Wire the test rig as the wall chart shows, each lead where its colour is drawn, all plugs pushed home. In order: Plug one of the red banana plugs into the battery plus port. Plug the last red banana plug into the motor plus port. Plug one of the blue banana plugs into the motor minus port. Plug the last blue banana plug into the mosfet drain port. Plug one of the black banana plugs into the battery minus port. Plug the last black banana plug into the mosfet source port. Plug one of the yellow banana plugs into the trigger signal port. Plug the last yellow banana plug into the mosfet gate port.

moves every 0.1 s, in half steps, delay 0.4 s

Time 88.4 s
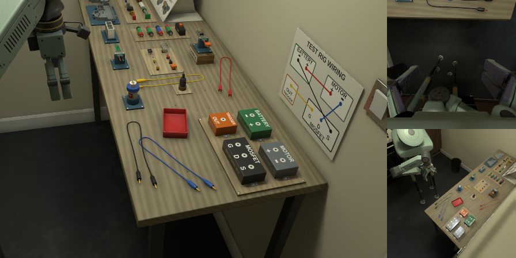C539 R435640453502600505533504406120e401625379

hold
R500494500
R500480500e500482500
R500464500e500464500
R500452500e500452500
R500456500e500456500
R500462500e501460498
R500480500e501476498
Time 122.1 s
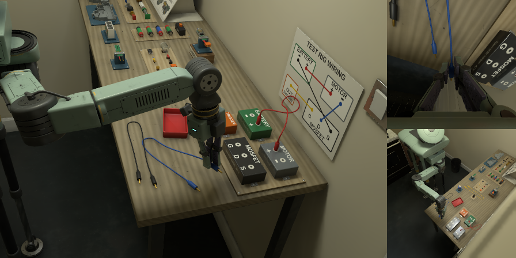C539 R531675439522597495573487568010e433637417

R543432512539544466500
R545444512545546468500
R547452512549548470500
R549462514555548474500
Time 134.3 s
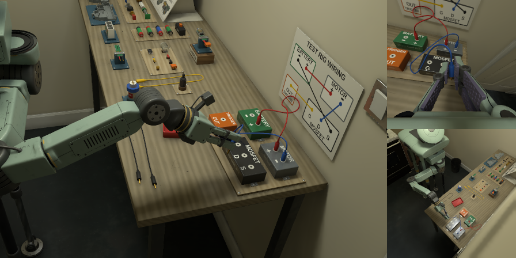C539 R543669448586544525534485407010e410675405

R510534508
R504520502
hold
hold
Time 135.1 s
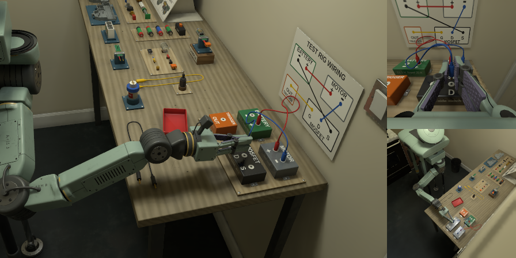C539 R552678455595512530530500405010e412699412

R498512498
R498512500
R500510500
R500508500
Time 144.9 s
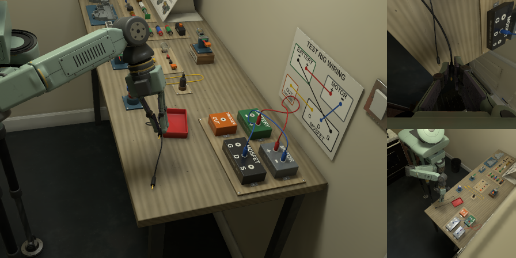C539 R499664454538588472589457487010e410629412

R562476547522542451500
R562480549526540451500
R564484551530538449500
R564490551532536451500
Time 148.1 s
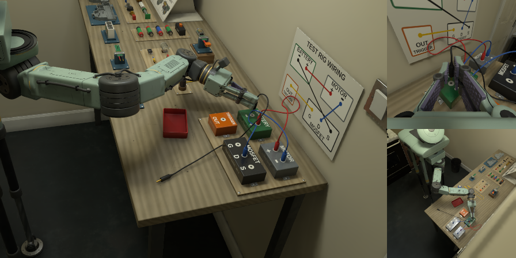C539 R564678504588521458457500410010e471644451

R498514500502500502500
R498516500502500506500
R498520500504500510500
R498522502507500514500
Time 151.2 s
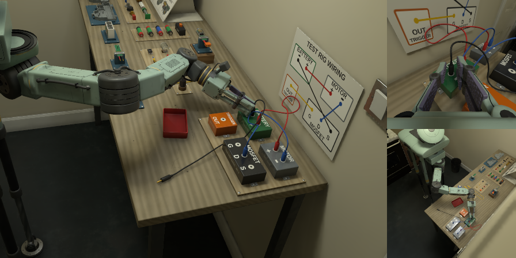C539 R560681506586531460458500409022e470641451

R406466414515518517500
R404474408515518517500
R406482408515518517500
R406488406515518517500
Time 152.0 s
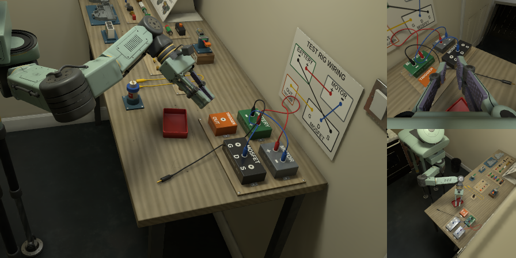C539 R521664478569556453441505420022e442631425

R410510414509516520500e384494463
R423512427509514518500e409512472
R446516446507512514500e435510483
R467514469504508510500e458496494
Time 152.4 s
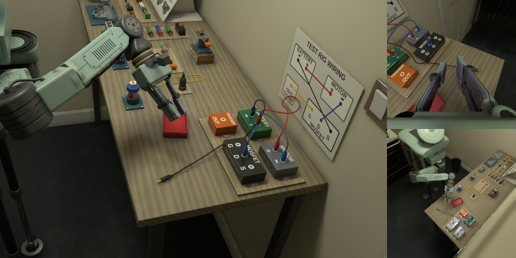C539 R501664459556566451431504427022e419632413

R486510489e482492501
R496504496e496496502
hold
hold
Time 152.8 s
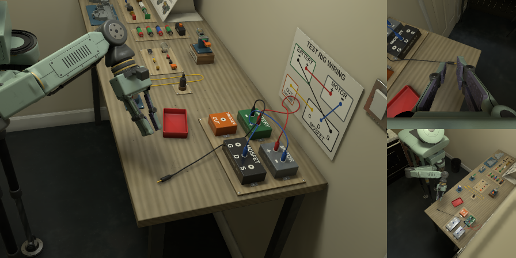C539 R489667448546574450426501433022e404634409

R504494498503496512500
R508488496505490524500
R514490493506474542500
R520496491504458554500
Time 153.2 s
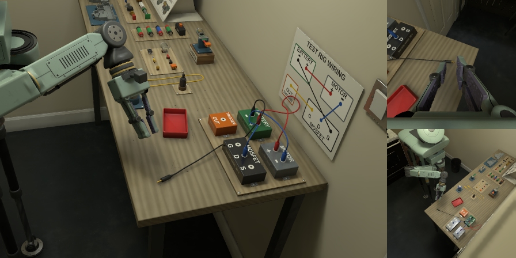C539 R488667448545574450425501433022e404633409

R524502489502444558500
R526506491502436556500e531484513
R526510489506430552500e531486513
R526514489508428548500
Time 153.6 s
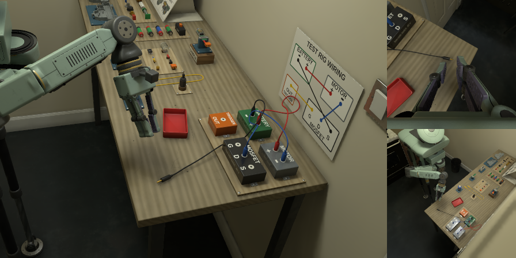C539 R491665446531586460440484421022e408632410

R526522489512426544500e538504510
R528528489514424541500e541504512
R527538487516426537500e540510510
R529552487517430531500e540516508
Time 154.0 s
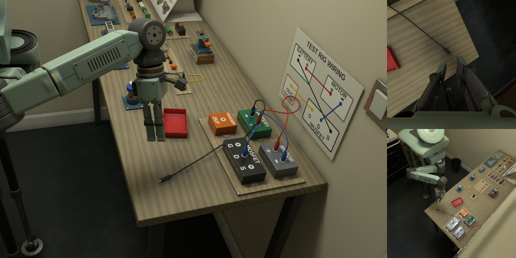C539 R496667444511596474492475404022e416631412

R527570487515446523500e532528503
R520578491511468514500
R512568493506484506500
R506544498
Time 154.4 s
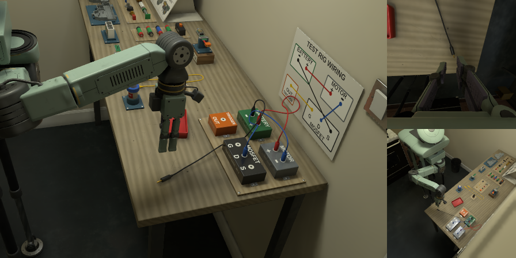C539 R502675441494599488546492412022e424633414

R500520500
hold
hold
hold
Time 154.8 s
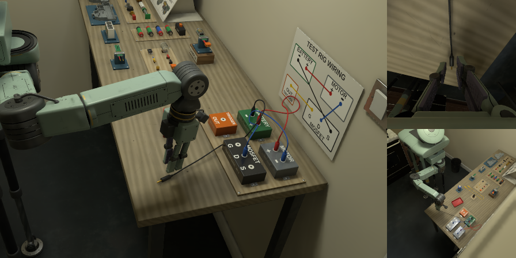C539 R505689440489599492560500420022e428640413

R500508500e500492502
R500516500e498490502
R500520498e498490502
R500520498e498492502
R498522500
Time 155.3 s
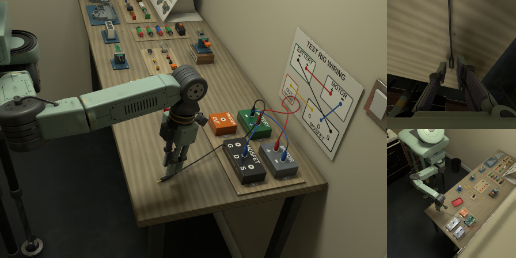C539 R505690440489599492560500420022e427640413

R498524500500500500500
R500520500
R502512500
R500506500
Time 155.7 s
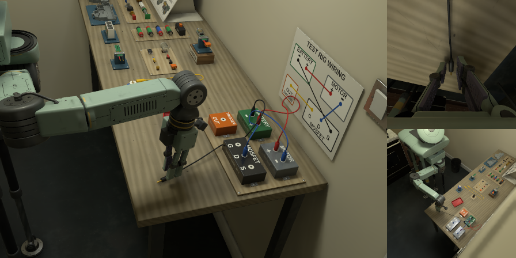C539 R505694440489599492560500420022e427638413

hold
R500502500
R500500500500500500479
hold
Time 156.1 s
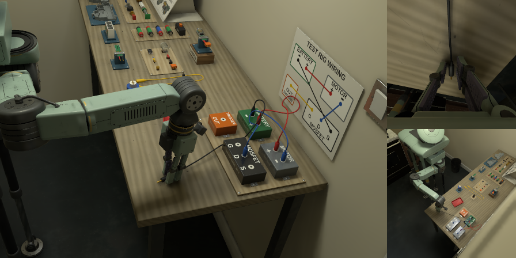C539 R505697440489599492560500420022e427640413

hold
hold
hold
hold
hold
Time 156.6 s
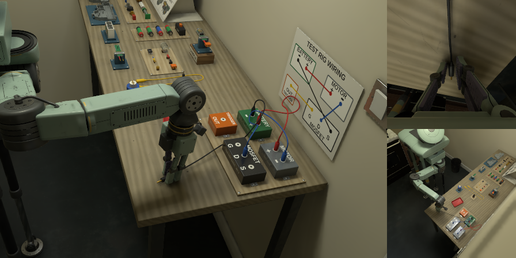C539 R505698440489599492560500420014e427640413

hold
hold
hold
R502478502502500496500
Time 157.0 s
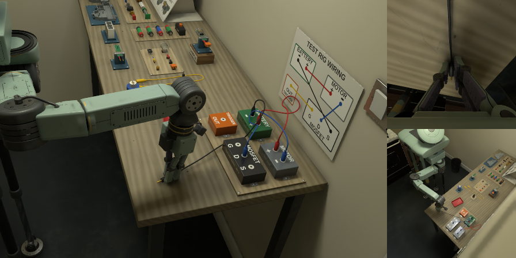C539 R505697440489599492560500420011e427640413

R506454502504500490500
R512428501507500478500
R520418501511502468500
R530416503514504459500
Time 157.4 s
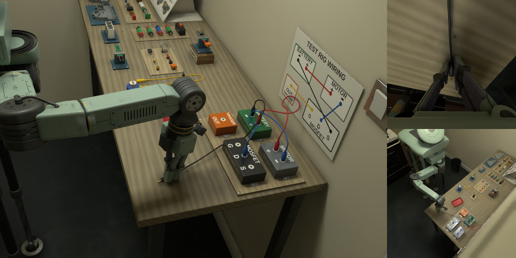C539 R505696440490599492560499420010e426639413

R538426502518506455500
R544438502520508453500
R548448504520508451500
R550456506520508451500
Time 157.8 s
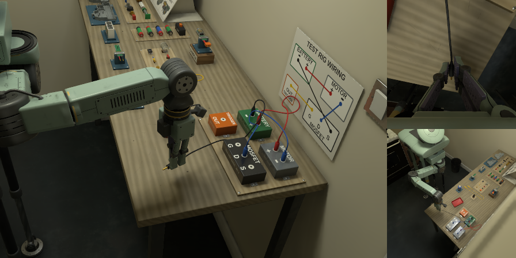C539 R509680440511599499558492419010e419636411

R554462506524508451500
R556468504526510449500
R558476504526510451500
R560482505528508453500
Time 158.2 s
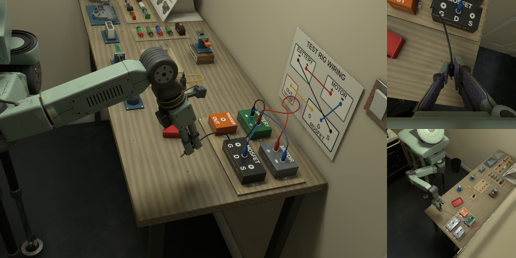C539 R519669441544589510549485414010e410642407

R564488505530506453500
R566496503530506453500
R566506505530506453500
R570520507530506457500
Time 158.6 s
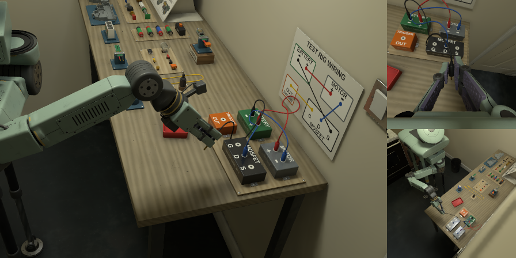C539 R531663442572566521538486409010e407657404

R572536507528504459500
R564558507521502469500
R548572506513500477500
R528566505
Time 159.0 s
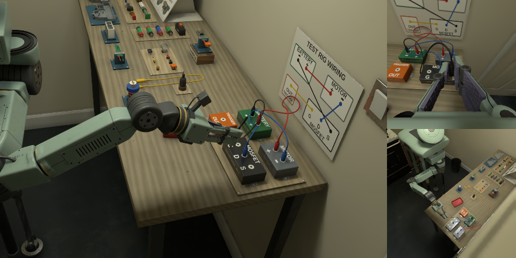C539 R545663443590533528531495405010e409678405

R512544501
R502520500
R500508500
hold
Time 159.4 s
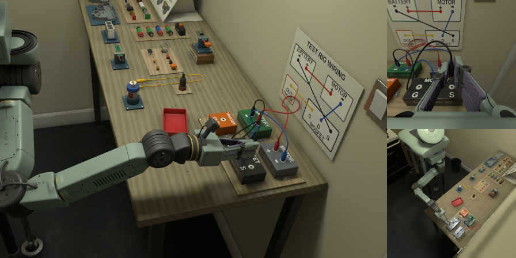C539 R555676443594514530531500405010e413697411

hold
R500510500500500496500
R500518500502500494500
R500520500
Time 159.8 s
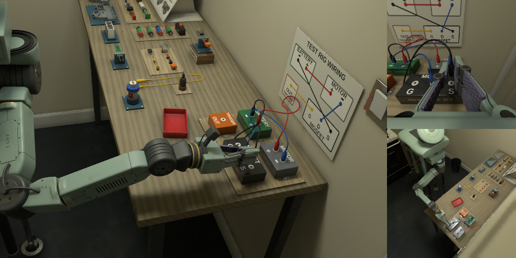C539 R556678444594514530530500405010e413698411

R500516500500500498500
R498514500
R500516500
R500522500500500504500
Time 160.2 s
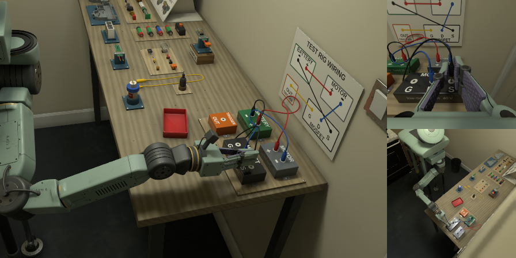C539 R556681444595511530530500405010e412701413

R500522500498500506500
R500522500
R500526500498500506500
R500532500498500508500
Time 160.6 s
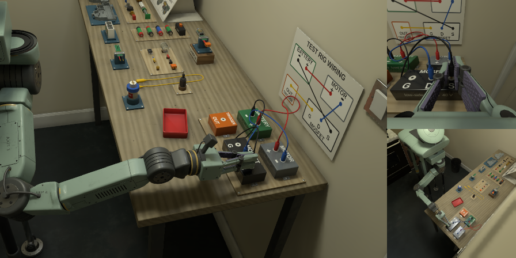C539 R556684444595511530530499405010e412703413

R500532500
R500532500498500510500
R500530500500500510500
R500520500500500508500
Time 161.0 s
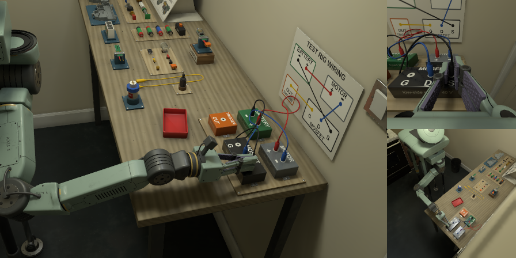C539 R556685444595511530530498405010e412703414

R500510500500498504500
R498502500500498502500
R498496498502500500500
hold
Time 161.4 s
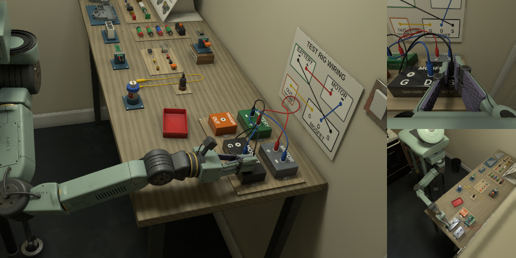C539 R556685444595511529530499404010e412704414

hold
R500498500500500500512
R500500500
hold
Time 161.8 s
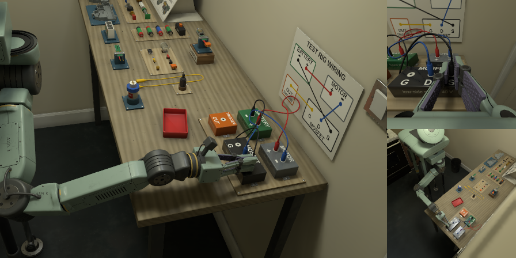C539 R556685444595511530530499405010e411704414

hold
hold
hold
hold
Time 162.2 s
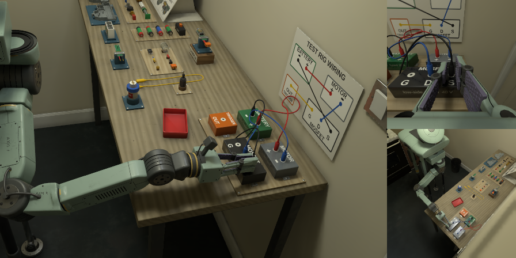C539 R556685444595511530530499405023e411704414

hold
R480488495
R456474494500500502500
R434456507497500512500
R425448533491500524500e465436467
R426450555487500533500e480414465
R433460571487500535500e499404470
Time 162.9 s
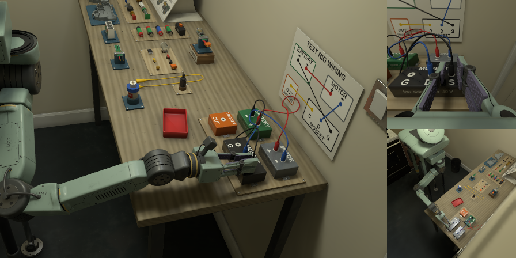C539 R553684443595511530530499405023e408704413

R439472581486498537500
R440480587486498539500
R440484591486498539500
R440488593488498539500
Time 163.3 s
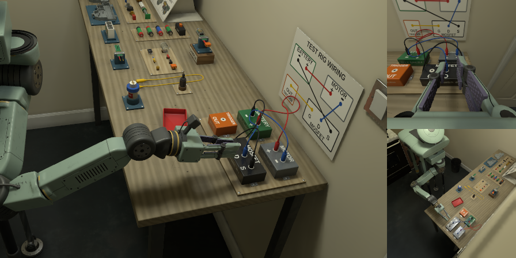C539 R538674451591529528530499404023e403689407

R440492591488498537500
R438494593488498537500
R438500593488498537500
R440502593487498535500
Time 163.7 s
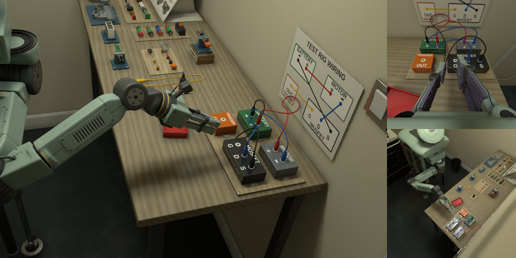C539 R526670468580554524530497405023e410668404

R440504593487498535500
R438506593487498535500
R438508593487498535500
R438512593487498535500
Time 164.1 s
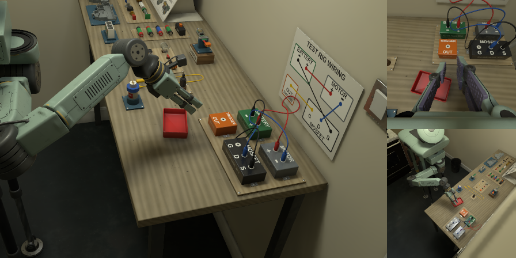C539 R513669487563575519532497405023e422648409

R438516595490498536500e593470576
R438518591489498534500e593486580
R438522591490498536500e588488586
R440526589489500534500e590506594
